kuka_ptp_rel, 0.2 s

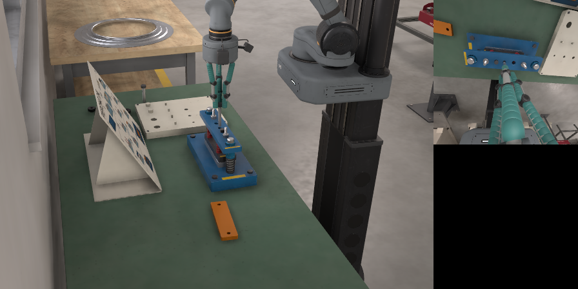R joints -90 103 23 116 -12 47 -80, 377 88 211, 0 0 -100, 81 -58 0, 16. Torso joints 854. Base. Camera 685 1518 879, -18 -86 -48, -98 20 1

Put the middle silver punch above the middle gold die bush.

PTP_REL {A1 -0.12, A2 0.12, A3 0.75, A4 0.29, A5 0.35, A6 -1.25, A7 0.35}
GRIP(10.0)
